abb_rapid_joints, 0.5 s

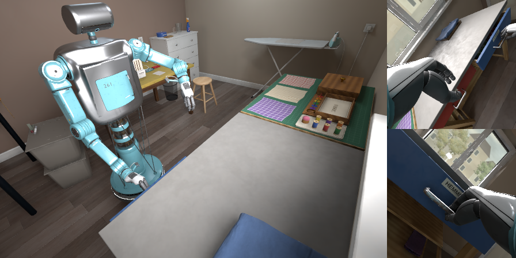R joints 17 5 -12 46 28 23 -16, 561 -226 672, 65 -1 -76, 76 -1 65, 0, tips 14 41 124, 20 48 123, 5 48 122. L joints 50 47 -46 114 49 -74 26, 505 196 953, 0 0 -100, -91 42 0, 34, tips 15 -23 124, 21 -71 125, 4 -71 125. Torso joints 325. Base. Camera 1135 -499 1461, -53 61 -58, 78 62 -7
T_ROB_R: MoveAbsJ [16.8,4.6,-12.3,46.2,27.5,23.0,-16.3], vmax, fine, tool0;
T_ROB_R: g_MoveTo 0.0;
T_ROB_R: Set_thumb [13.6,41.0,124.0];
T_ROB_R: Set_index [19.8,48.3,123.4];
T_ROB_R: Set_middle [4.9,47.6,121.6];
T_ROB_L: MoveAbsJ [50.1,47.2,-45.8,114.0,48.7,-73.6,26.0], vmax, fine, tool0;
T_ROB_L: g_MoveTo 33.7;
T_ROB_L: Set_thumb [14.9,-22.8,124.3];
T_ROB_L: Set_index [21.0,-71.4,125.2];
T_ROB_L: Set_middle [3.9,-71.5,125.2];
Set_torso [324.6];
Set_base [0.0,0.0,0.0];

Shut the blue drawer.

T_ROB_R: MoveAbsJ [20.7,4.1,-12.8,42.1,27.3,23.5,-15.6], vmax, fine, tool0;
T_ROB_R: Set_thumb [19.1,72.9,107.8];
T_ROB_R: Set_index [19.6,33.5,115.6];
T_ROB_R: Set_middle [5.0,44.7,119.6];
T_ROB_L: MoveAbsJ [50.0,47.2,-45.8,113.9,48.7,-73.5,25.9], vmax, fine, tool0;
T_ROB_L: g_MoveTo 33.9;
T_ROB_L: Set_thumb [14.9,-22.8,124.4];
T_ROB_L: Set_index [21.0,-71.7,125.1];
T_ROB_L: Set_middle [4.0,-71.2,125.1];
Set_base [0.1,0.0,0.0];
